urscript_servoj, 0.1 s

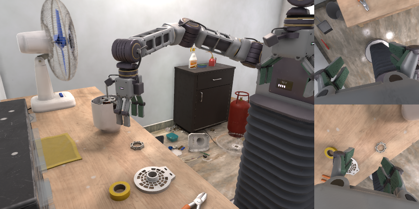R joints 112 26 -119 62 -64 83 89, 718 -222 168, -1 0 -100, -87 -50 1, 75. L joints 120 47 -90 114 -62 101 -110, 437 136 322, -1 0 -100, 0 -100 0, 112. Torso joints 337. Camera 1003 439 490, -48 -80 -36, -86 51 0
servoj([1.9498, 0.4617, -2.0849, 1.0805, -1.1102, 1.4519, 1.5482]) # right
rq_move(84) # right
servoj([2.0973, 0.8166, -1.5751, 1.9844, -1.0826, 1.7672, -1.9251]) # left
rq_move(0) # left
set_torso([0.337])

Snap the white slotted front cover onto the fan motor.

servoj([1.9072, 0.3836, -2.0806, 1.0669, -1.1078, 1.4073, 1.6094]) # right
